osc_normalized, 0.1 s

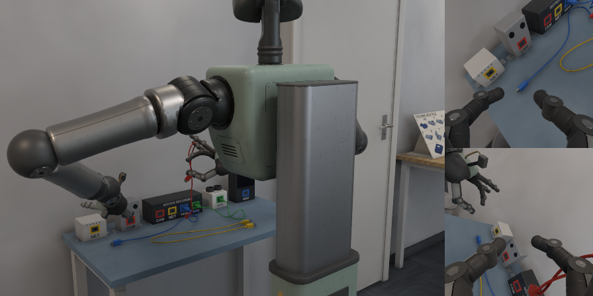R 438 4 1066, 64 76 -11, 56 -36 75, 30, tips 0 -25 145, 23 103 129, 0 23 147, -23 102 129. L 513 246 937, 72 -40 -56, -65 -66 -37, 35, tips 0 27 144, 23 -102 129, 0 -26 146, -23 -102 129. Base. Camera -818 795 1423, 79 -58 -20, -59 -80 -1

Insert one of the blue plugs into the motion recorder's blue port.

[-0.031, 0.004, 0.049, 0.009, -0.007, 0.098, 0.52, 0.000, 0.000, 0.000, 0.000, 0.000, 0.000, 0.000, 0.000, 0.000, 0.000, 0.000, 0.000, 0.000, 0.000, 0.000, 0.000, 0.000, 0.000, 0.44, 0.000, 0.000, 0.000, 0.000, 0.000, 0.000, 0.000, 0.000, 0.000, 0.000, 0.000, 0.000, 0.000, 0.000, 0.000]
